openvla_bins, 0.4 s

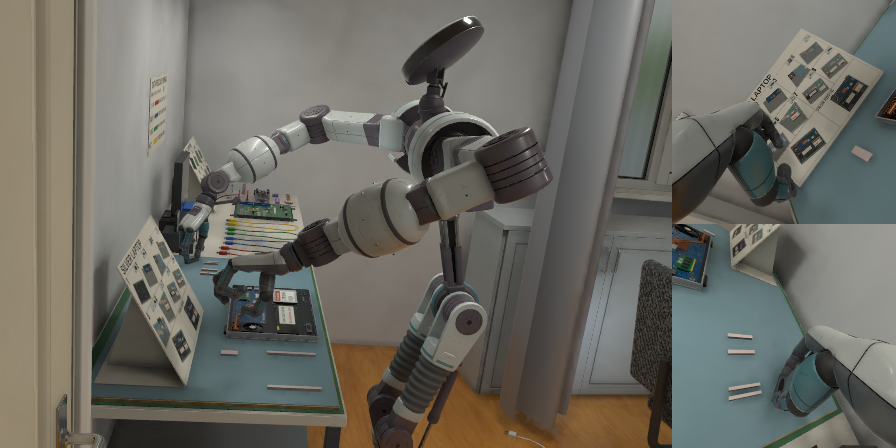R -476 101 2244, -11 96 25, -50 17 -85, 17, tips 21 33 153, 23 86 154, 9 55 80. L -230 189 1499, -44 90 2, 89 44 -13, 16, tips 24 -32 133, 26 -84 135, 9 -54 93. Base. Camera 751, 11 -96 -25

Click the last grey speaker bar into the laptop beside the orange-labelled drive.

129 119 126 128 128 128 4 128 128 128 128 128 128 128 128 128 128 128 128 128 128 128 37 128 128 128 128 128 128 128 128 128 128 128 128
